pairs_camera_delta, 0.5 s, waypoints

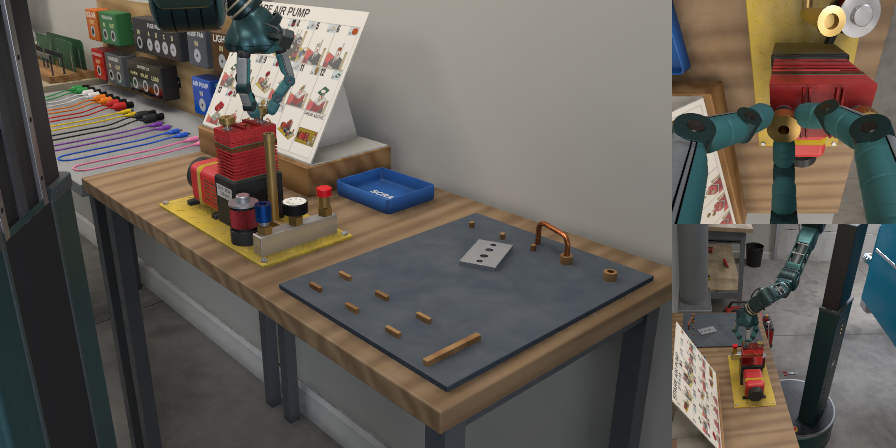R -126 -195 1222, 3 92 38, -99 8 -11, 20, tips 0 -18 152, 16 9 152, -16 9 152. Base. Camera 468, -3 -93 -38

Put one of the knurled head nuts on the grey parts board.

position x=+0 y=-12 z=-4 grip=-15 thumb thumb_x=+0 thumb_y=+10 thumb_z=-4 index index_x=-12 index_y=-7 index_z=-6 middle middle_x=+13 middle_y=-7 middle_z=-7 | base forward=+0 left=+0 turn_left=+0.0
